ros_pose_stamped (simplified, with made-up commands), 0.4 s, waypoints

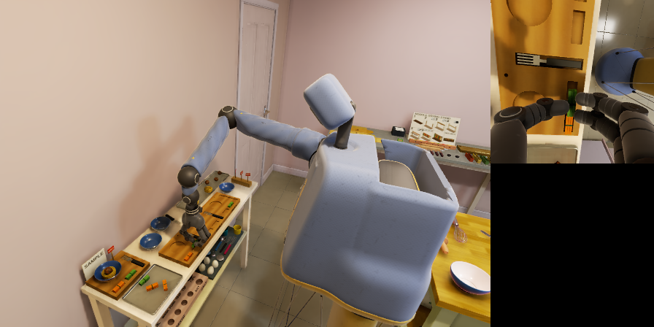R 604 5 60, -5 1 -100, -100 1 5, 7, tips 0 -16 158, 15 14 160, -15 14 160. Base. Camera 75 838 994, 30 -84 -46, -93 -36 5
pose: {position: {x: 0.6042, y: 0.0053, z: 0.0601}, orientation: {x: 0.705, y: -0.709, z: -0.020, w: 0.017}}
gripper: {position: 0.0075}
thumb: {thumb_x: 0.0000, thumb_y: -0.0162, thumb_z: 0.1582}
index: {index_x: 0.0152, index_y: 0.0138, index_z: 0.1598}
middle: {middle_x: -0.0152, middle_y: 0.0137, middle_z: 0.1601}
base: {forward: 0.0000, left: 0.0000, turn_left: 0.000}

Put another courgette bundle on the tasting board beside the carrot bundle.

pose: {position: {x: 0.6045, y: -0.0010, z: 0.0481}, orientation: {x: 0.700, y: -0.714, z: -0.020, w: 0.020}}
gripper: {position: 0.0000}
thumb: {thumb_x: 0.0000, thumb_y: -0.0141, thumb_z: 0.1571}
index: {index_x: 0.0152, index_y: 0.0119, index_z: 0.1583}
middle: {middle_x: -0.0152, middle_y: 0.0112, middle_z: 0.1583}
